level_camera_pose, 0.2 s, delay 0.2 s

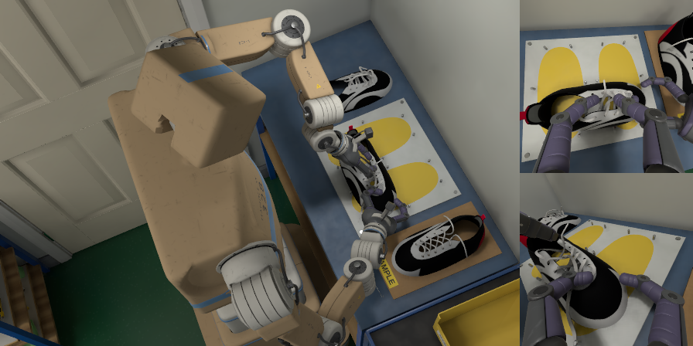R 151 1615 654, 32 45 84, 85 25 -46, 34, tips 0 -26 130, 0 25 131. L 103 1547 723, 54 84 5, 26 -12 -96, 20, tips 0 19 146, 0 -18 147. Base. Camera 1660, -11 90 41, 99 12 0
R538904414532545584585525454034t500500500i500500500 L526887431554584505526488404020t500500500i500500500 B500500500

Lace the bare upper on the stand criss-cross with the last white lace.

R537905414532545583585524454035t500499501 L528891431562578510527492404014t500495500i500505500
